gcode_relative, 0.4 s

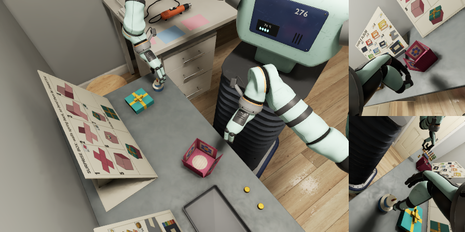R 285 -349 85, 1 3 -100, 27 96 3, 58, tips 13 4 106, 18 73 105, 4 74 105. L 366 30 112, 0 0 -100, -100 -4 0, 0, tips 14 -34 91, 16 -43 92, 6 -37 58. Base. Camera 710 125 731, -40 -38 -83, -62 78 -6

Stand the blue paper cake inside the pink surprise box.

T1 G91 G1 X-4.7 Y-12.2 Z-13.6 A0.1 B0.0 C4.3 S52.5
T1 M100 (thumb) 0.2 2.2 0.0
T1 M100 (index) 0.1 -1.9 0.0
T1 M100 (middle) 0.0 -2.7 0.1
